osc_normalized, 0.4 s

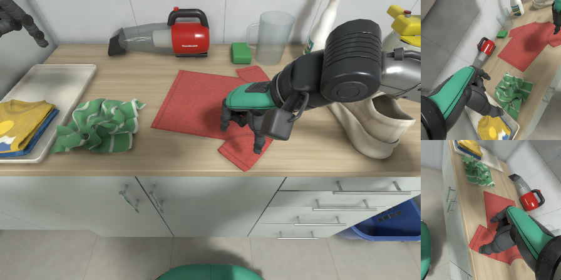R 379 -57 981, 0 0 -100, 67 74 0, 47, tips 15 3 126, 15 86 128, 6 43 73, -10 40 66, -21 39 59. L 420 304 1129, 5 4 -100, -87 49 -3, 55, tips 15 1 125, 15 -95 126, 6 -43 74, -10 -40 66, -22 -39 60. Base. Head 0 46. Camera 131 0 1293, 60 0 -80, 0 -100 0

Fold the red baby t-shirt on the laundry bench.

[0.003, 0.000, -0.041, 0.000, 0.000, 0.000, -0.04, 0.000, 0.067, 0.006, 0.001, -0.044, 0.015, 0.000, 0.000, -0.008, 0.000, 0.000, -0.008, 0.000, 0.000, 0.000, 0.142, -0.283, -0.144, 0.032, -0.029, -0.334, 0.04, 0.000, -0.042, -0.003, -0.001, 0.042, -0.002, 0.000, 0.000, 0.006, 0.001, -0.003, -0.003, 0.001, 0.002, 0.001, 0.000, 0.000, 0.000, 0.000, 0.000]
